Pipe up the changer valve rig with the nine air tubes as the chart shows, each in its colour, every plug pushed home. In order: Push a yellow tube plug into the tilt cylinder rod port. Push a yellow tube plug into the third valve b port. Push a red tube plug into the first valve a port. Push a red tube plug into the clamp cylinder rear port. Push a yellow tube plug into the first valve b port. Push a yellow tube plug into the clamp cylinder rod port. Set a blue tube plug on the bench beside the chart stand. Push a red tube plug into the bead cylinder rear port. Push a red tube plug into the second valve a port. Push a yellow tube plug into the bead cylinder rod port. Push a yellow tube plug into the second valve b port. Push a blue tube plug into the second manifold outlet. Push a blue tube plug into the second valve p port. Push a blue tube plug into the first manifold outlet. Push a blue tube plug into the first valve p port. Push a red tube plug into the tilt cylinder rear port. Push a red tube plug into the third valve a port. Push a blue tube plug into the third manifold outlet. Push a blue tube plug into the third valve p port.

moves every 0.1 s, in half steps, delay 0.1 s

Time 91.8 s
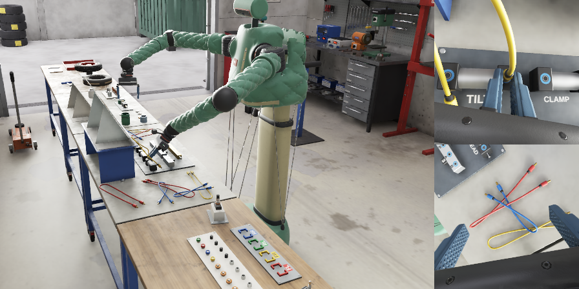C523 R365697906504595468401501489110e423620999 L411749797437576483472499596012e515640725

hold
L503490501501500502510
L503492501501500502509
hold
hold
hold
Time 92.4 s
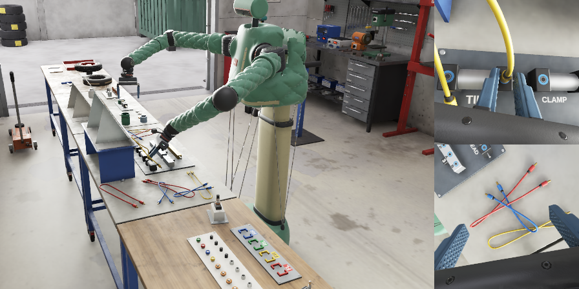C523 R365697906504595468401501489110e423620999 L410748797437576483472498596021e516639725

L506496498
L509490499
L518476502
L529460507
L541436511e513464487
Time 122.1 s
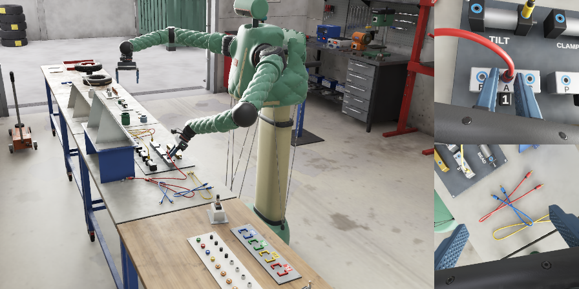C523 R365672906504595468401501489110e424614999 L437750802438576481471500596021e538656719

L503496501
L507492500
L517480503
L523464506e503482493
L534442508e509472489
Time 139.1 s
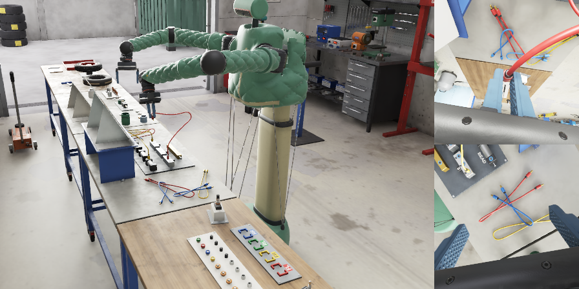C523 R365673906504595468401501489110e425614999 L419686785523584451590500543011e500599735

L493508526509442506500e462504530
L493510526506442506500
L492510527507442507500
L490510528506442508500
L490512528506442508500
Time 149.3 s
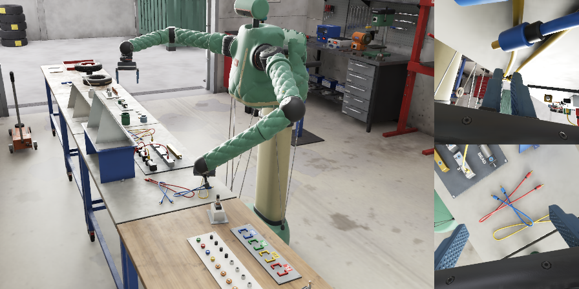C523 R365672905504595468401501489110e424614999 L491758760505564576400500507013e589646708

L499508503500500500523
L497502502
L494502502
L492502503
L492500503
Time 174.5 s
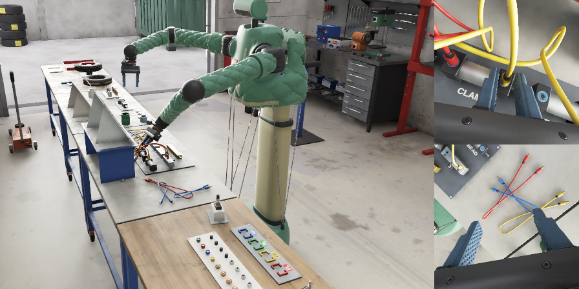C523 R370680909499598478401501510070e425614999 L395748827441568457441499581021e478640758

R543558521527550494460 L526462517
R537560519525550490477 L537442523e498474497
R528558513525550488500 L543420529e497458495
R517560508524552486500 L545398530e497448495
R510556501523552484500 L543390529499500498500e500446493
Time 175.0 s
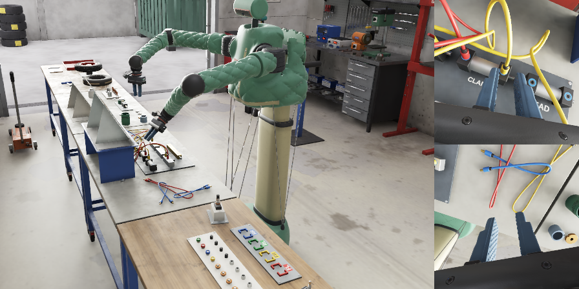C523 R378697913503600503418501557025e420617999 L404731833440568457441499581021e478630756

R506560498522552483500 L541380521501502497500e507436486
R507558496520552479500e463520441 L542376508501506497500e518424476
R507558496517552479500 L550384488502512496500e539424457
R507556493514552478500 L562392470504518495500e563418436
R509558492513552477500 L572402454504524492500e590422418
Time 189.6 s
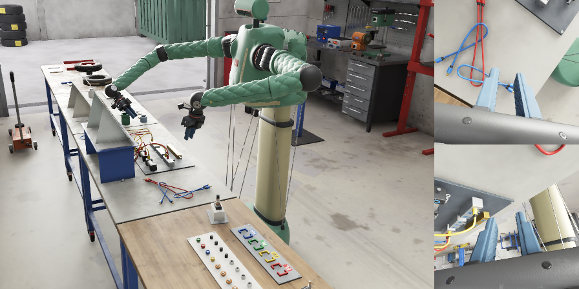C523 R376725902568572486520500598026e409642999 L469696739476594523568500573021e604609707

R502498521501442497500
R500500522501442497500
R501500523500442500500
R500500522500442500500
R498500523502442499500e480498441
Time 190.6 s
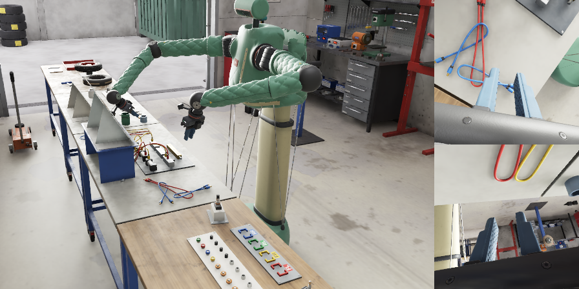C523 R375727911549570553427500568026e400632985 L469696738476594523568500573021e604609707

R492500520502442499500e491488465
R492500517500444500500e493490476
R492504517500444500500e493490476
R490500514502444499500
R491498511503442501500
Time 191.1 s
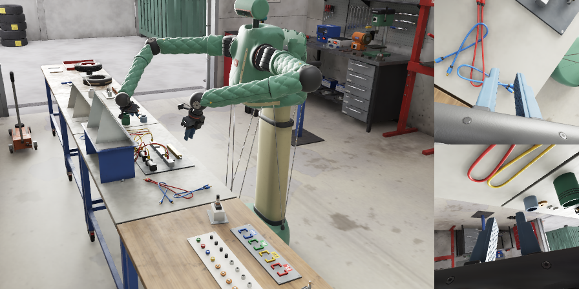C523 R372728915517569570403500523026e398626981 L469696738476594523568500573021e604609707

R492504513503442501500
R492500513501444502500
R491500511500444500500
R491502511500442500500
R491502508501444502500
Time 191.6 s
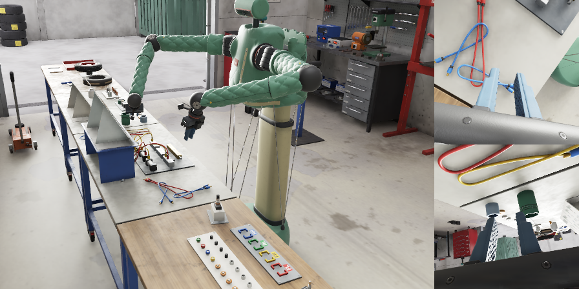C523 R370728917480568571404500473026e399621983 L469696738476594523568500573021e604609707

R493502507501444502500
R493502504503444501500
R493500504501444502500e512510540 Le482496498
R493500504500444500500e521534563 Le482494498
R493504507500442500500e529548579
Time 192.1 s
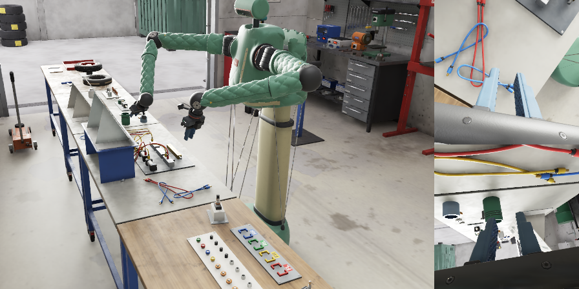C523 R368729918447567553429500429026e401617990 L469696738476594523568500573021e604609707

R487504502501442502500e530544574 Le479498497
R475518495499442503500e527540559
R458530485499444503500e524542546
R438540476499444503500e518540531
R426552473499442503500
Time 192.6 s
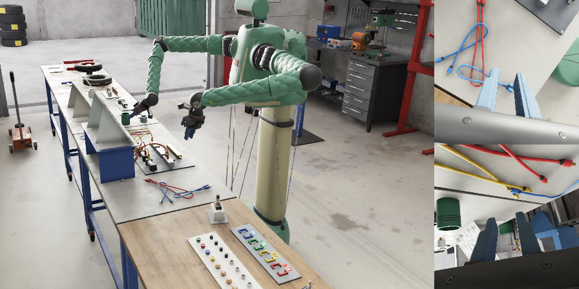C523 R359735915426565517477501403026e410629999 L469696738476594523568500573021e603609707

R420554467498442501500
R426552468498444501500
R436546473498452501500e501530494
R451536480498462501500e503534498
R473520492498478501500 L502496503
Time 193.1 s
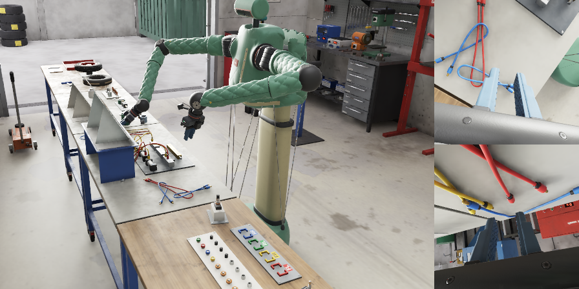C523 R342747908425565486519501402026e411633999 L469696738476594523568500573021e603609707

R490506499
hold
R500498500499500498500
hold
R499498503
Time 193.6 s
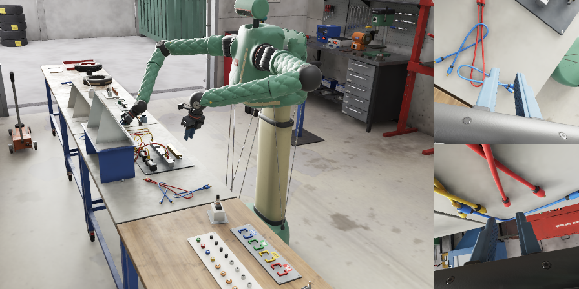C523 R340749907426565480526500403026e411635999 L469696738476594523568500573021e603609707

hold
hold
hold
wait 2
R482506498500500500496
R464514493
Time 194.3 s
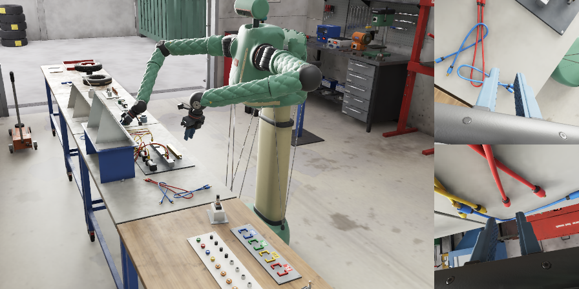C523 R340749907426565480526500403026e411635999 L469696738476594523568500573021e603609707

R453522488
R452526486
R460528491
R475528495
R488528501
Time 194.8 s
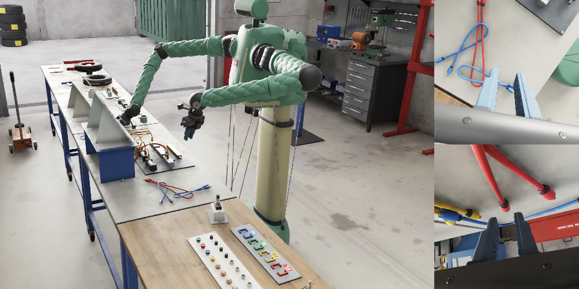C523 R329755904426565480526500403022e408639999 L469696738476594523568500573021e603609707

R496522501
R500512500
hold
R499498503
R499498503500500500478
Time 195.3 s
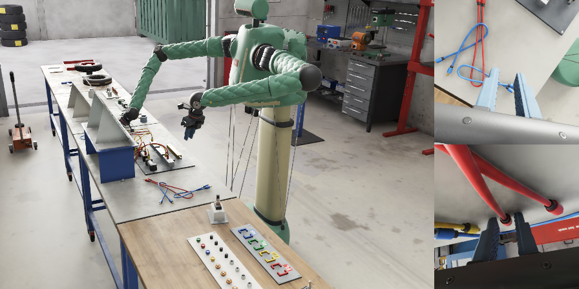C523 R327760904426565480526500403022e408642999 L469696738476594523568500573021e604609707

hold
hold
hold
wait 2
R509464503501504497500
R519428507500508493500e493450504
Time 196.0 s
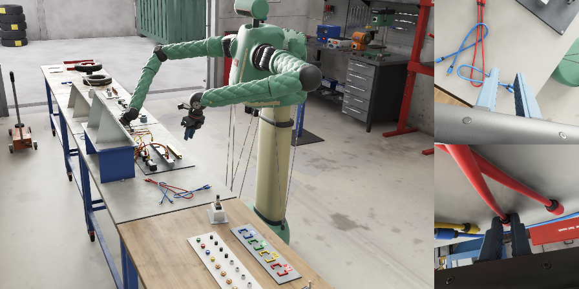C523 R327758904427565481525500403012e408641999 L469696738476594523568500573021e604609707

R524394508502512489500
R530380509503512486500
R533368509503514483500
R535366513503516483500
R537372516502522482500e506428516 Le479496497
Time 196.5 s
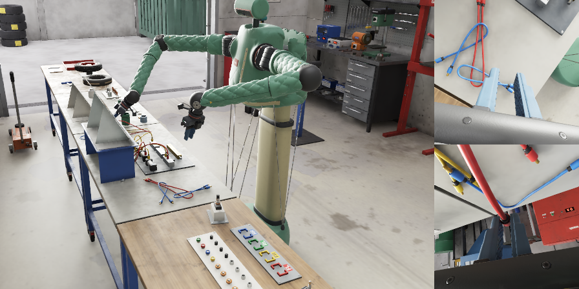C523 R333732905432573489515500401012e409625999 L469696738476594523568500573021e604609707

R539370519502528477500
R544376523499534474500
R551376526500538471500
R555372528497542471500e510444508
R557374527495544472500
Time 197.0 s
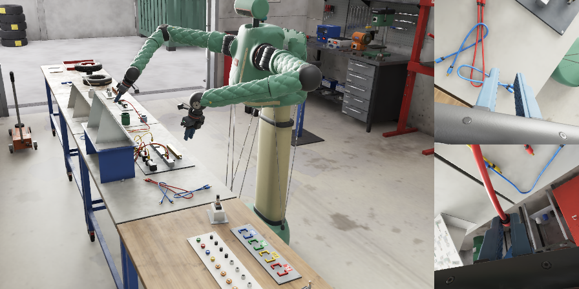C523 R344700911448585506488499401012e414608999 L469696738476594523568500573021e603609707

R555374528494546473500
R551384526492546474500
R547394524490548475500e508468504
R542404523489552476500e507470503
R539410522488554479500e507476503
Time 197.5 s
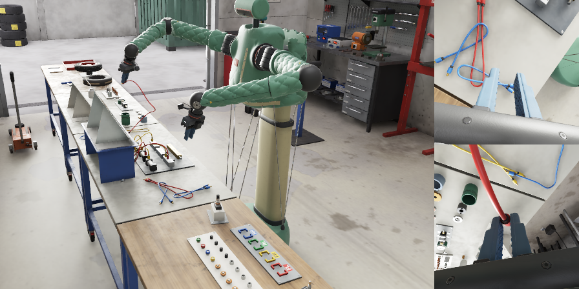C523 R357671917473595515449499414012e419598999 L469696738476594523568500573021e603609707

R538414520485554481500e510482508
R537416519484554484500
R537414519483556485500
R536418517481556486500
R534422515481554489500
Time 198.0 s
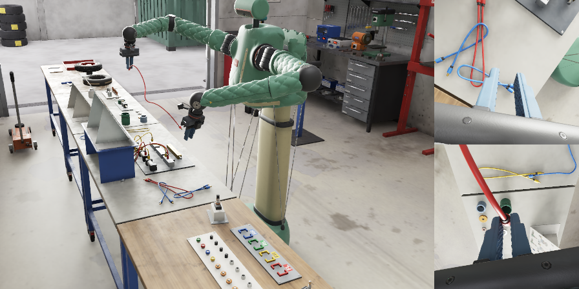C523 R367650921493599510415499447012e424594999 L469696738476594523568500573021e604609707

R534436511483556492500e515494519
R535452505485556496500e514494517
R538470499488556496500e511494512
R541486496489556498500e508502509
R542490494491556501500e507502507
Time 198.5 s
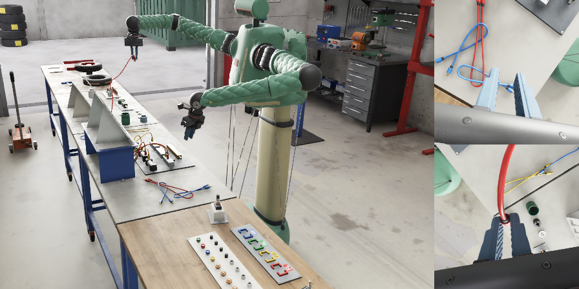C523 R376637922500600496400500500012e431593999 L469696738476594523568500573021e603609707

R540492492491556501500e506500506
R540492492491558501500
R540492495491558501500
R540494495492558503500
R540494492493558504500
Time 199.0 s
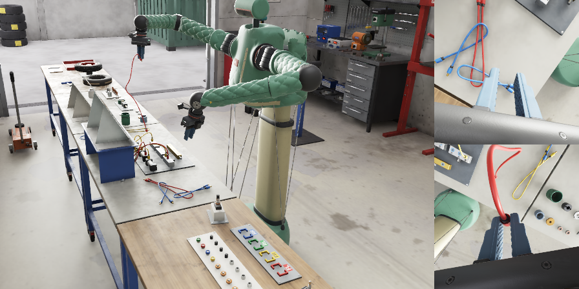C523 R385636920495599491411500545012e434594999 L469696738476594523568500573021e603609707

R537500487493558504500e498494497
R534504479493558504500e492486488
R532512469493558504500
R530516463494558506500
R528520462496558508500
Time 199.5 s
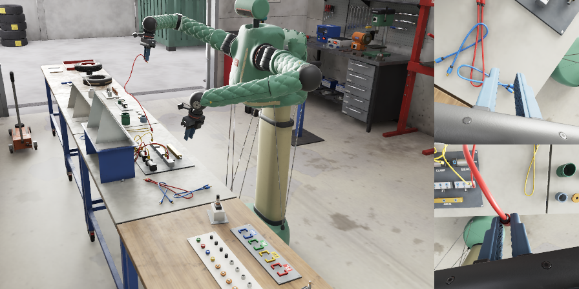C523 R395638913485598491449500586012e433592999 L469696738476594523568500573021e603609707

R529520461496558508500e467474455
R529524461497556507500
R528530459498552508500
R524550457498542511500
R520570455497528514500
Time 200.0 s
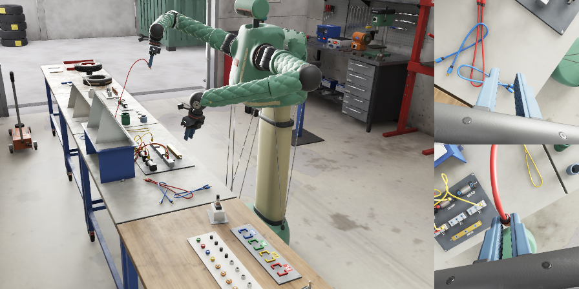C523 R401645903476597498490499600012e427587999 L469696738476594523568500573021e603609707

R517592450498516516500e448500422
R515608444500508517500
R514612442500506517500
R515616439498504518500e437532393
R515606432500500517500
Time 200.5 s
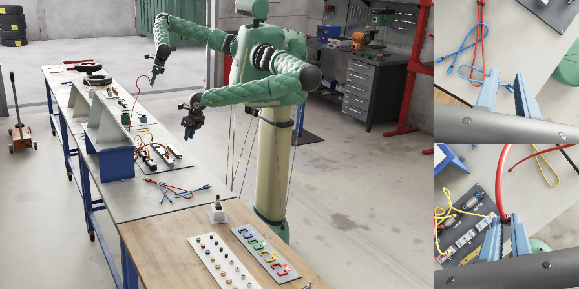C523 R404671889462593502503499600012e413589999 L469696738476594523568500573021e603609707

R515600422500496517500
R516592412498494516500e446544358
R516588405498492516500e452546354
R518584401500492514500e460550351
R516584405499492513500e471556360
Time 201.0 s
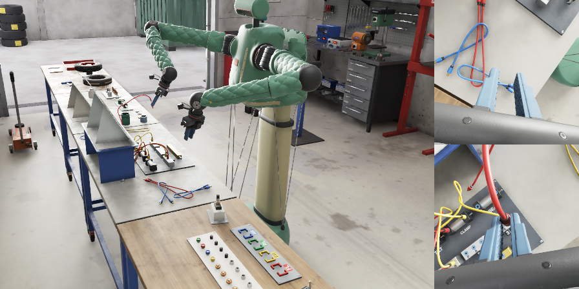C523 R408697866450586500499500600012e399598980 L469696738476594523568500573021e603608707

R510590411497492514500e480564366
R501594422497492514500e486566386
R486604440497492514500e494578405
R472606459498492511500e499576431 Le482500498
R461602474497494509500e502574453
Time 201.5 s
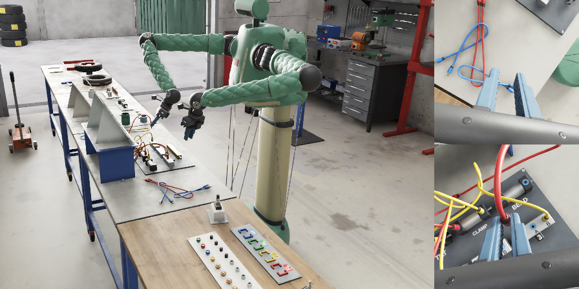C523 R408722846440580496493500600012e395613950 L469696738476594523568500573021e603608707

R449586481498496508500e502558467
R443558490499498506500e502538482
R441540494e502526489
R445526496e501516494
R457516500
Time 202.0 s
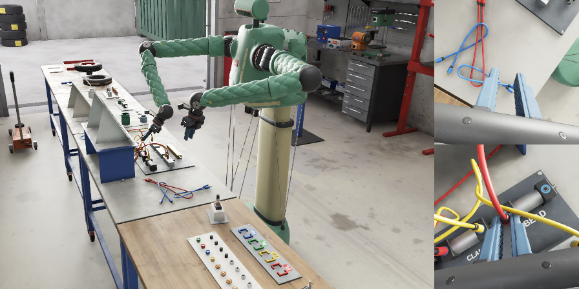C523 R394740841437577493490500600012e395626943 L469696738476594523568500573021e603609707

R472508502
hold
hold
hold
hold
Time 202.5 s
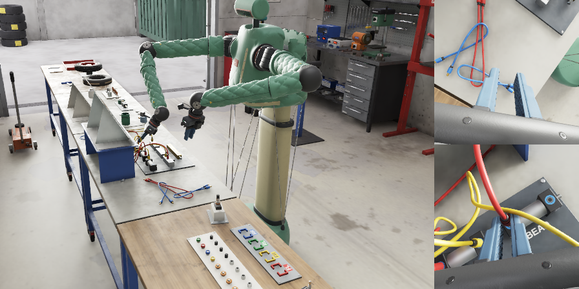C523 R390742841437577493490500600012e395627944 L469696738476594523568500573021e603609707

hold
R501496502
hold
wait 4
R517484503
R535468505
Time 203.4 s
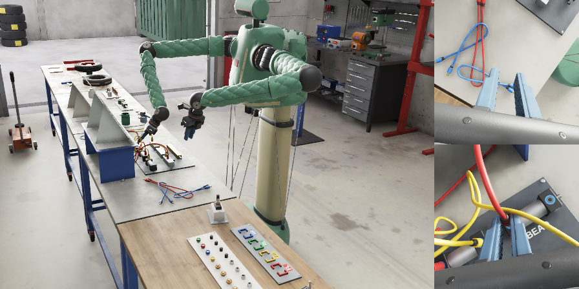C523 R390742841437577493490500600012e395627944 L469696738476594523568500573021e603609707

R546448508502498499500e498472497
R544434509501496497500e499460498
R533412509501492494500e498444518 Le479494497
R513400513502486492500e500432539
R482412527502480489500e503434565
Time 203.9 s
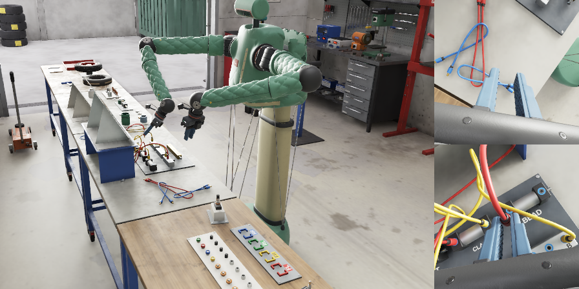C523 R399728842439578492487500599012e395618947 L469696738476594523568500573021e603608707

R452426540502474489500e508436587
R423448557504468488500e512446608
R410470568504464488500e517458607
R407484577504464488500e520494616
R407486584505464489500e525516623
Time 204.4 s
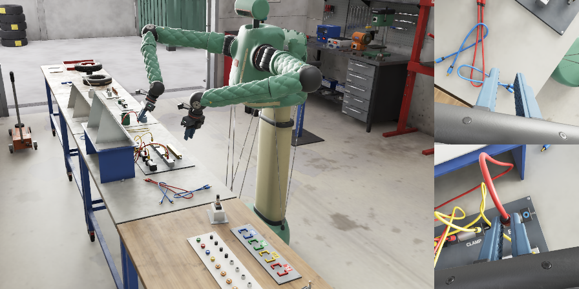C523 R386712852451585481463500593012e397602972 L469696738476594523568500573021e603609707

R419492595505464489500e531534621
R425490603506466491500e534518607
R433496612506466494500e537516598
R438494612506468494500e538522592
R439500618507468493500
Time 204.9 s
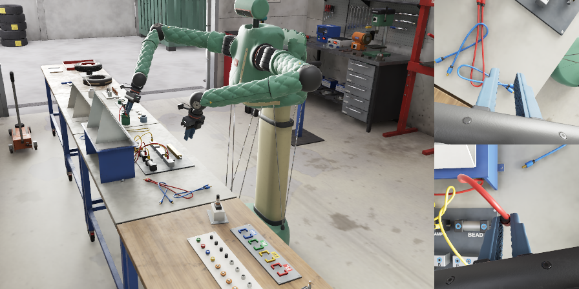C523 R365710876466590472436500577012e406605999 L469696738476594523568500573021e604609707

R440496615507468493500
R442496614507468496500
R443490613508468494500e527502544
R455470605511472495500e525494537
R469444591511478495500e523484530
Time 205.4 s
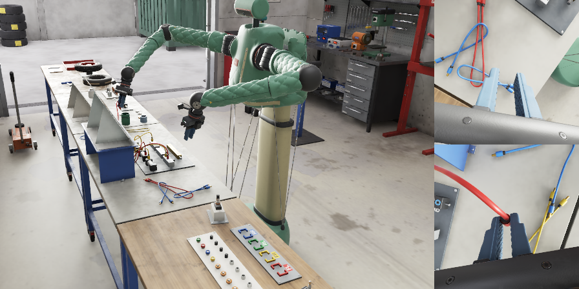C523 R350710906480593470417500556012e417608999 L469696738476594523568500573021e603609707

R487414574513484494500
R499392563514490493500
R506378556516492492500e516470516
R510378554516492492500e516464513
R515382550514494493500e514466510
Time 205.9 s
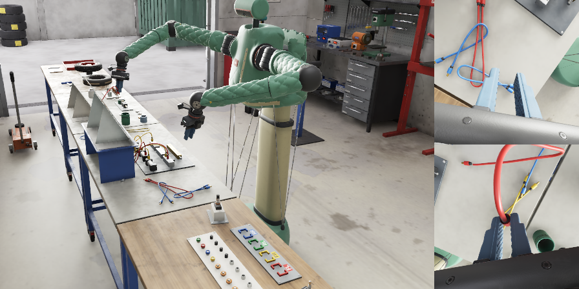C523 R346686926490597479410500544012e427601999 L469696739476594523568500573021e603609707

R525390548516496494500e516474513
R542404541514496496500e517478515
R559412537513498494500e519486518
R570424532511500495500e521492520
R572428531509500496500e525490522
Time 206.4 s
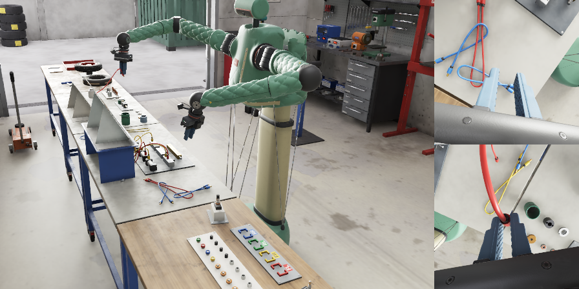C523 R353663936495599489409500541012e434597999 L469696739476594523568500573021e603609707

R566438526508500497500
R552450520508500497500
R531470510
R511488502
hold
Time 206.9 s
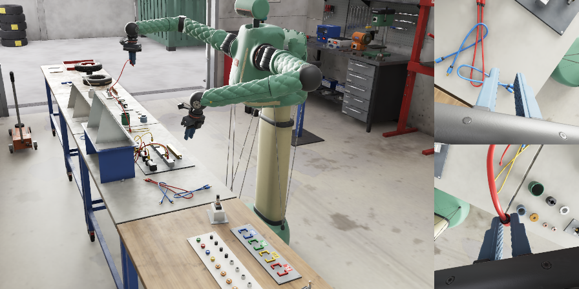C523 R367649942498600495409500541012e441597999 L469696739476594523568500573021e603609707

hold
R503496501500500500500
R504496502
hold
hold
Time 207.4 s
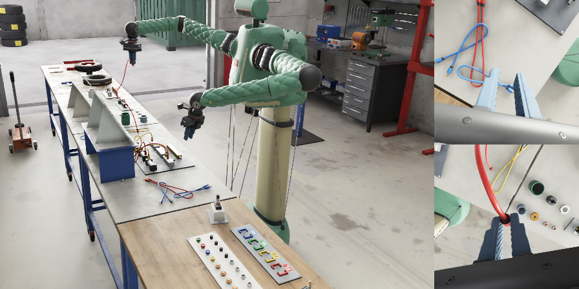C523 R367649942498600495409500541012e441597999 L469696739476594523568500573021e603609707

hold
hold
hold
hold
hold
